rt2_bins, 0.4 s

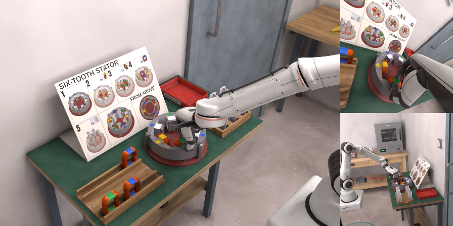R 561 186 65, 6 -3 -100, 88 -48 7, 7, tips 25 45 155, 26 83 156, 9 64 89, -14 60 80, -31 59 72. Base. Camera -103 924 961, 56 -56 -61, -68 -73 4

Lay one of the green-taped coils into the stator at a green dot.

0 128 128 128 128 128 128 232 128 125 128 128 133 128 128 128 128 128 128 128 128 128 128 128 128 128
